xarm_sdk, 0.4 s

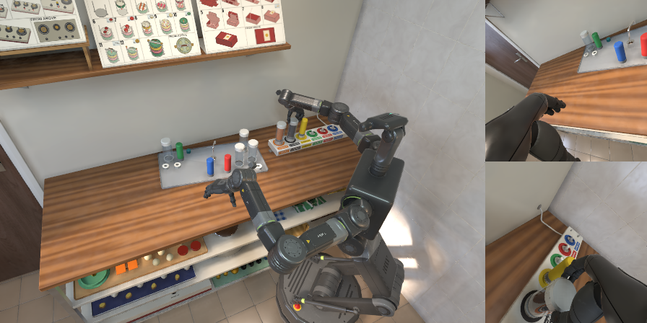R 536 -498 1017, 0 0 -100, -55 -84 0, 51, tips 14 11 124, 24 77 126, 6 77 126, -10 43 56, -22 42 51. L 511 339 1109, 0 0 -100, -100 0 0, 96, tips 15 12 123, 21 -106 124, 4 -106 125, -13 -107 122, -28 -104 102. Base. Camera 55 1009 2064, 36 -65 -68, -86 -52 4
right.set_servo_cartesian([535.8, -498.1, 1016.6, 179.9, -0.1, -33.1])
right.set_gripper_position(451)
right.move_thumb(14.1, 10.9, 124.4)
right.move_index(23.8, 76.8, 125.6)
right.move_middle(6.2, 77.0, 125.6)
right.move_ring(-10.5, 43.2, 55.7)
right.move_little(-22.1, 41.8, 50.8)
left.set_servo_cartesian([510.6, 339.2, 1109.1, 179.9, 0.1, -90.0])
left.set_gripper_position(850)
left.move_thumb(15.1, 12.0, 123.1)
left.move_index(21.1, -105.7, 124.2)
left.move_middle(4.0, -106.2, 125.3)
left.move_ring(-12.5, -106.9, 121.5)
left.move_little(-28.1, -104.4, 102.2)
base.move(0.0, 0.0, 0.0)

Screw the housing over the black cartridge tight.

right.set_servo_cartesian([537.1, -495.9, 1016.3, 179.9, 0.3, -30.8])
right.set_gripper_position(449)
right.move_thumb(14.4, 9.9, 124.4)
right.move_index(23.8, 78.0, 125.6)
right.move_middle(6.2, 78.2, 125.5)
right.move_ring(-10.7, 43.5, 55.5)
right.move_little(-21.6, 41.8, 50.7)
left.set_servo_cartesian([510.9, 339.4, 1109.0, 179.9, 0.1, -90.0])
base.move(0.2, 0.0, 0.0)
